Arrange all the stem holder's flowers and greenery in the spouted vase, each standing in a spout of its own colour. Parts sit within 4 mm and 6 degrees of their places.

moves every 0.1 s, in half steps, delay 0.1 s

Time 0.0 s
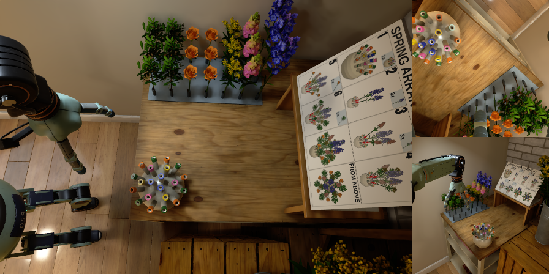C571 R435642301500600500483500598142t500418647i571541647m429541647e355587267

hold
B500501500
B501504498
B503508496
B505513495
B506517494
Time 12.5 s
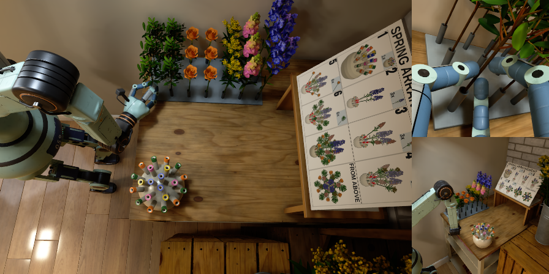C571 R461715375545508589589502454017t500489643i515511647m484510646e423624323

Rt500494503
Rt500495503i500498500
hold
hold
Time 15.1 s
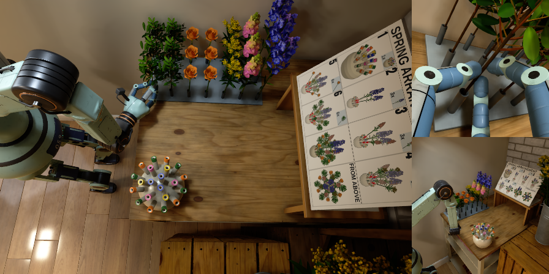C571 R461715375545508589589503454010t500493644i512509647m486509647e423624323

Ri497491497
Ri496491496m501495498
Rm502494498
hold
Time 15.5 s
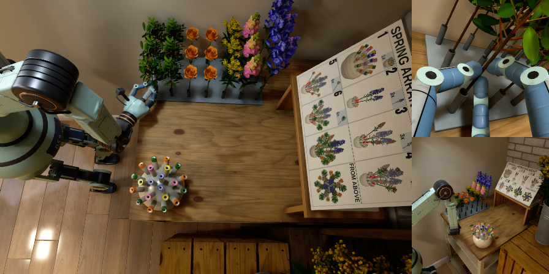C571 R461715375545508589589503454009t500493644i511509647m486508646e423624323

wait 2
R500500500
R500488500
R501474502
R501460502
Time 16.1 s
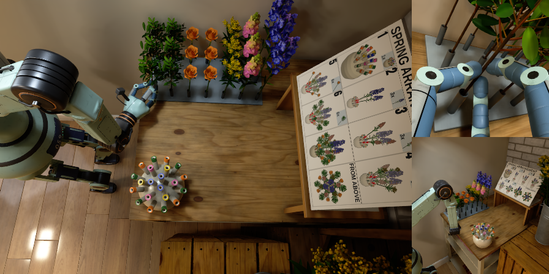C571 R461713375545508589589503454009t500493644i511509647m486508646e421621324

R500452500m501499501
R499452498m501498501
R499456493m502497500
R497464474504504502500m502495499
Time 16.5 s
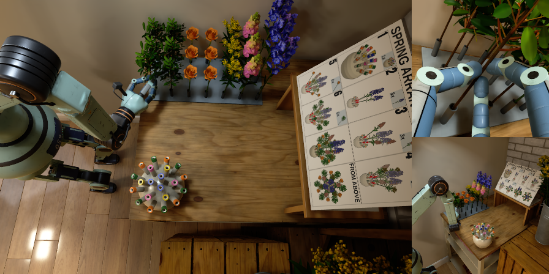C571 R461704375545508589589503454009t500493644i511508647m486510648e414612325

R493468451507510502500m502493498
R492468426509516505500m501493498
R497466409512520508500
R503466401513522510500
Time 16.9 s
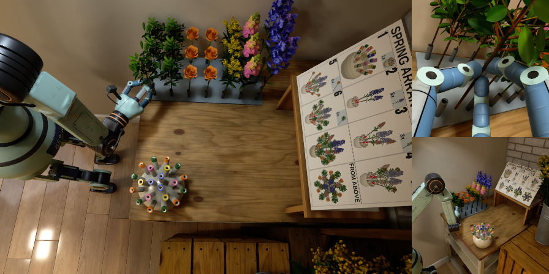C571 R460696362553505585584508447009t500493644i512508647m487509648e408608318

R509468399513522510500
R514470399512524511500
R516470398512524511500
R517472399513524510500
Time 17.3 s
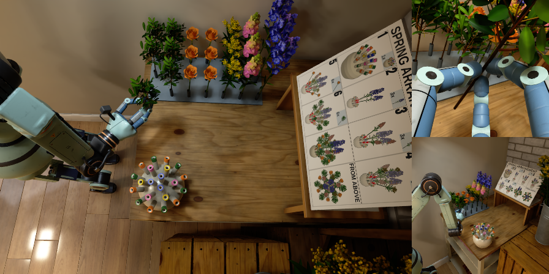C571 R463689340567503574573520434009t500493644i512508647m486509648e401604311

R517472399513526510500
R518472396511526509500
R516474398511526509500
R516478398512526511500
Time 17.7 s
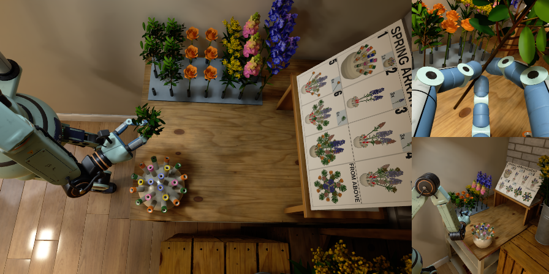C571 R467683317579502562558531425009t500493644i512508647m486509648e395602306

R515480396512526511500
R512484396511526509500
R512486396511526509500
R513490395511526509500
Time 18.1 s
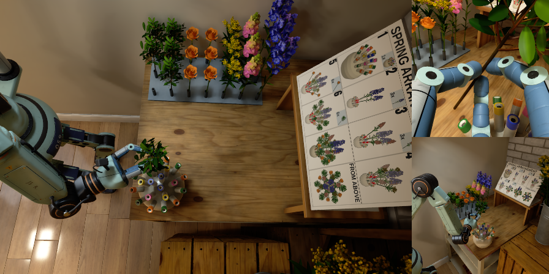C571 R470679293589504546540542419009t500493644i512508647m486509648e391601301

R514494399511526509500
R514498405509526508500
R513504410509524508500
R515512412508522509500
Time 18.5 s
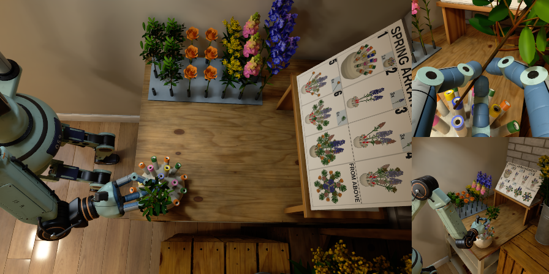C571 R474678271595508530522551417009t500493644i512508647m486509648e390603297

R517520415506522508500
R520528421506520508500
R520534431506518508500
R517530455504514505500
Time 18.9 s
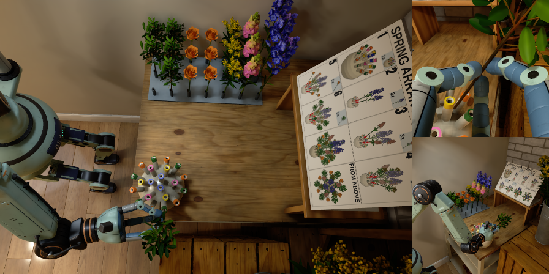C571 R478683253598512516507556418009t500493644i512508647m486509648e392608290

R512524480501508504500
R507514496500504503500
R503504500
hold
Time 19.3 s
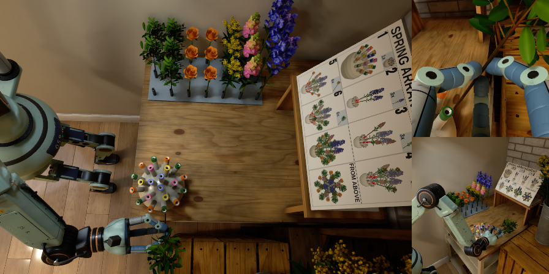C571 R480687248598514512501557418009t500493644i512508647m486509648e393610289

hold
R500502503501502502500
R500502506507500505500
R499504508508500504500
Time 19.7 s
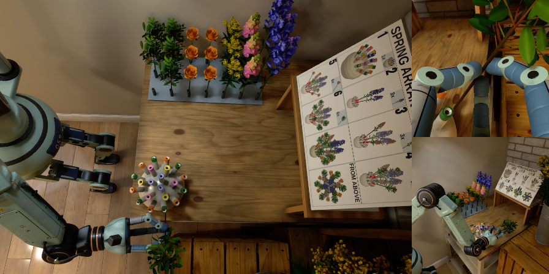C571 R480687249598516511500559419009t500493644i512508647m486509648e393609290

R498508507
R500510506
R500508506
R498508507
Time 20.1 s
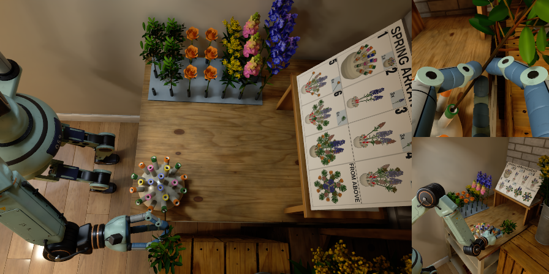C571 R479689250598516511499560420009t500493644i512508647m486509648e394609290

R498508507
R500508506
R500510506
R498510507
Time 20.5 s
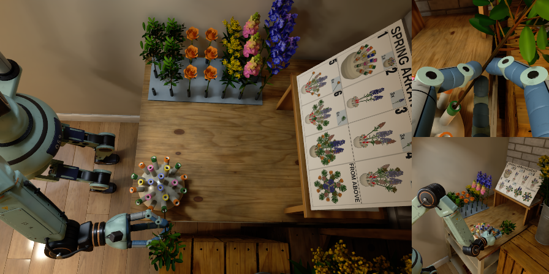C571 R479691252598516511499560420009t500493644i511508647m486509648e394610289

R498508507
R500508506
R500508506
R498510507
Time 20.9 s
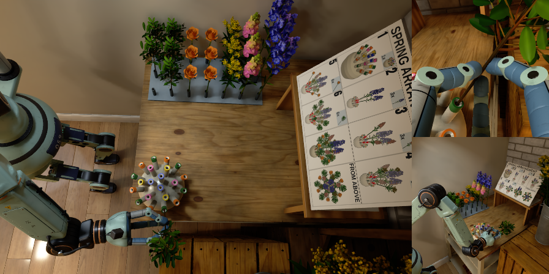C571 R479693253598516511499560420009t500493644i511508647m486509648e395610289

R498510507
R500510506
R500508506
R498508507
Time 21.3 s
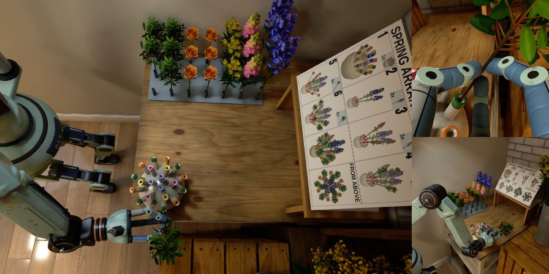C571 R478695254598516511499560420009t500493644i512508647m486509648e396611289

R498508507
R500508506
R500508506
R498510507
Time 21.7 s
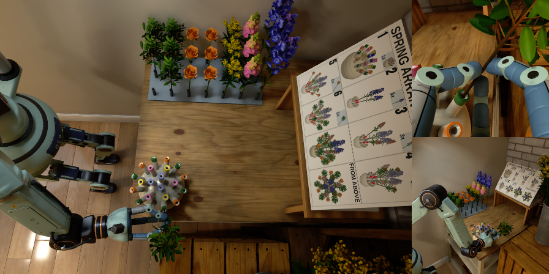C571 R478697256598516511499560420009t500493644i512508647m486509648e396612289

R498508507
R500508506
R500510506
R500500500
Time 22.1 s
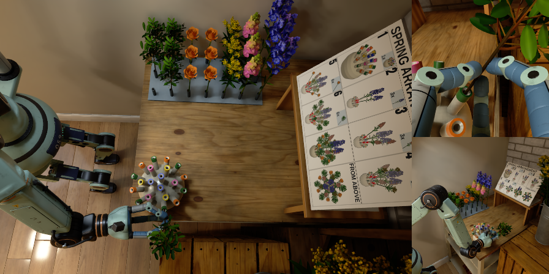C571 R478698257598516511499560420009t500493644i512508647m487509647e397613288

hold
hold
R500500500
hold
hold
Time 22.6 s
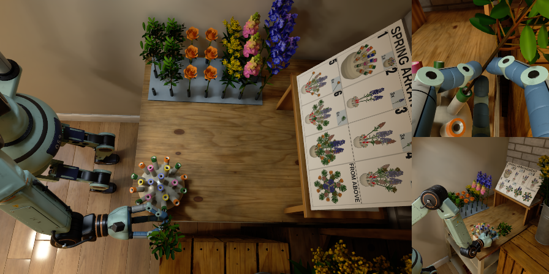C571 R478698257598516511499560420009t500493644i512508647m487509647e397612289

Rt500506497i497494498m500499500
R499502498t500502499i499498499
Rt500499500i501500500m499500500
Rt500497500i503501500m497501500
Rt500497500i503501500
Rm497501500
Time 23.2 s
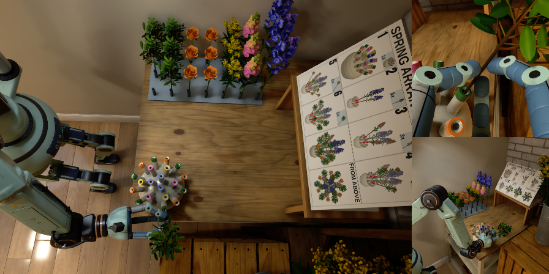C571 R478698256598516511499560420014t500491645i514510647m485510648e397612288

Rm499500500
hold
hold
hold
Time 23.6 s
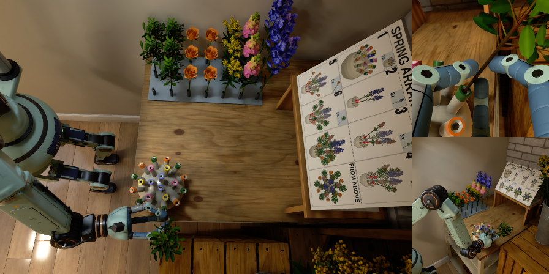C571 R478698256598516511499560420017t500489645i515510647m484511648e397613288

hold
R490498498
R479496497
R470492499500498500500
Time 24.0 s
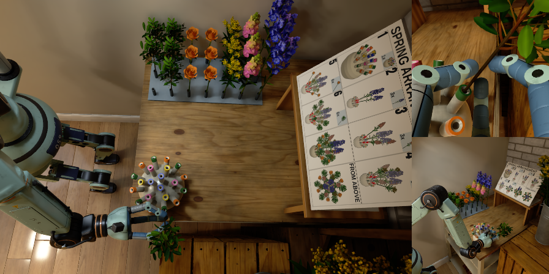C571 R476698256598516511499560420017t500489645i515510647m484511648e396612288

R469486503
R468474521496494498500t500497500i499499499m501499499
R467464541492490496500t500496501
R468460561488486495500t500496501m501498499
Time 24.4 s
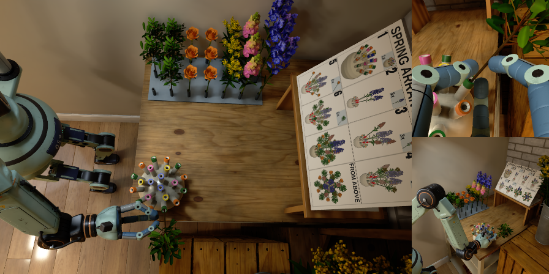C571 R469693259598515514502559419017t500488645i515510647m484510647e391607291

R473460577486484493500t500497501i500499500m501499500
R479470590486482493500t500498501m501499500
R487480597488480492500
R494492599488480492500
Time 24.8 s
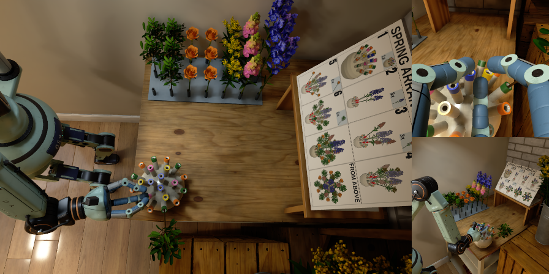C571 R464686277596513524514550415018t500484646i515509646m485509647e388600299

R498502601488478492500
R503510600486478493500
R506516600486476493500
R509522597488476492500
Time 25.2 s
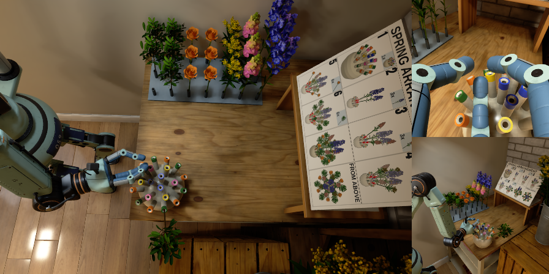C571 R463686299592510537530540413018t500484647i515509646m485509647e391599305

R510528596488478492500
R512534595488478492500
R512536592486476493500
R512538589486478493500
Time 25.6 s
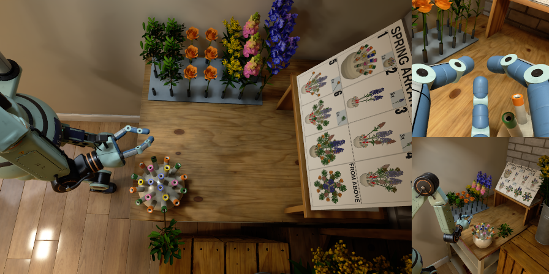C571 R465693320586509551546529416018t500484647i515509646m485509647e400604308

R514540588488478492500
R513544591488478492500
R514544588488480492500
R512544589488480492500
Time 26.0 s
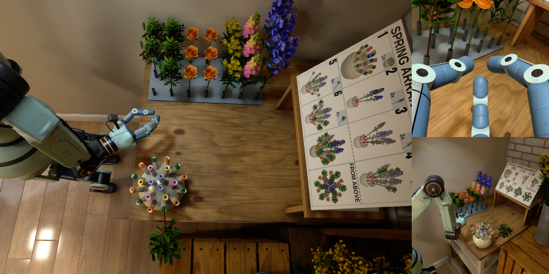C571 R468702341577509563561518423018t500484647i515509646m485509647e410611313

R512544586489480491500
R513540581491484492500
R513534568492488494500
R511522548493492495500
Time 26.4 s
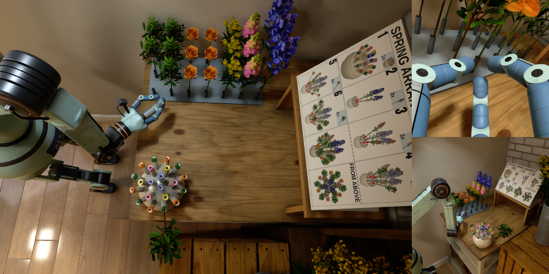C571 R470711359569510572571508431018t500484647i515509646m485509647e419619320

R510510528497494497500
R506502513
hold
R500500500
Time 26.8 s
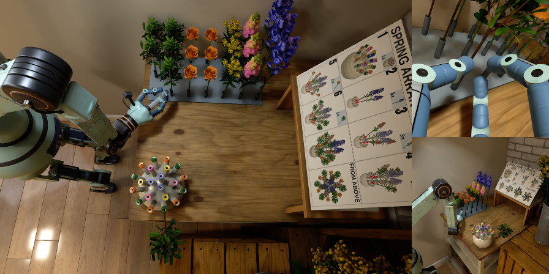C571 R472713365566510574574505433018t500484647i515509646m485509647e421621323

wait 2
R504500505
R511500509
R517500517499500498500
R521502525496500498500
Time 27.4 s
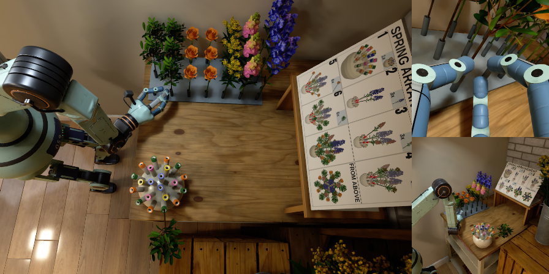C571 R473713366566510574574505433018t500484647i515509646m485509647e421621324

R523502528496500498500
R523500528
R518502521
R512502514
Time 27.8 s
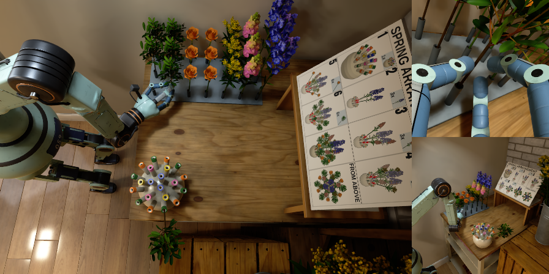C571 R478713372566510574574503433018t500484647i515509646m485509647e422621329

hold
hold
R500500500
hold
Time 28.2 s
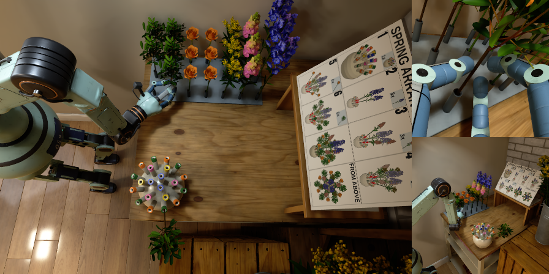C571 R479714373566510574574503433018t500484647i515509646m485509647e422621329

hold
R498500501
R495500504
R495500507
R495500507
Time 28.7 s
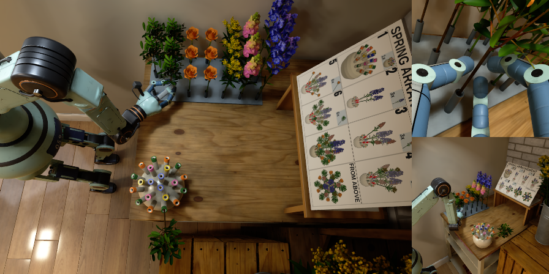C571 R478714374567510574574503433018t500484647i515509646m485509647e422621330

hold
R498500501499500498500
hold
hold
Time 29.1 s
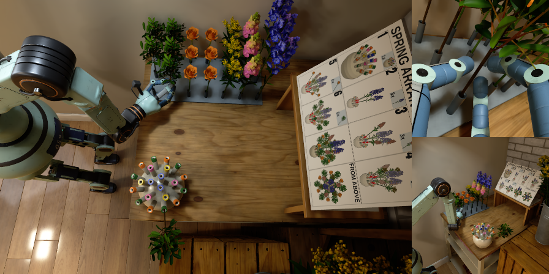C571 R478714374567510574574502433018t500484647i515509646m485509647e422621330

Rt500504501i497498500m501499500
Rt500510496
Rt500511495
Rt500512494
Rt500511494i498498500
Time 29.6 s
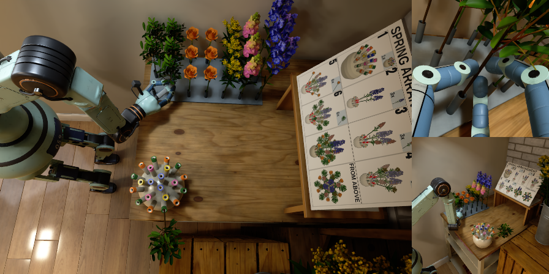C571 R478714374567510574574502433011t500491644i512508647m486508647e422621330

Rt500511494i498497500
Rt500512493i498494499m501497499
Rt500511493i498492498m502495499
Rt500511493i497491497m502494498
